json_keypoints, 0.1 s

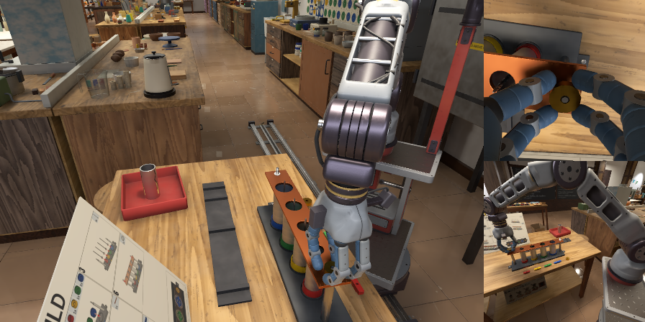R 941 118 151, 0 0 -100, 59 81 0, 13, tips 19 -14 147, 18 15 147, -18 14 147, -18 -15 147. Base. Camera 1343 219 572, -71 -51 -48, -57 82 -2
{"arm": {"points": [941.4, 118.3, 270.9, 931.4, 104.8, 151.0, 950.8, 131.6, 150.9], "thumb": [18.5, -14.4, 146.7], "index": [18.4, 14.7, 146.6], "middle": [-18.4, 14.4, 146.7], "ring": [-18.4, -14.6, 146.7]}, "base": [0.0, 0.0, 0.000]}

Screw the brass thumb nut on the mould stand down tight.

{"arm": {"points": [941.6, 118.2, 270.6, 939.4, 101.6, 150.6, 943.1, 134.5, 150.5], "thumb": [18.2, -15.0, 146.7], "index": [18.4, 14.9, 146.7], "middle": [-18.4, 14.7, 146.7], "ring": [-18.4, -14.8, 146.8]}, "base": [-0.1, 0.0, 0.000]}
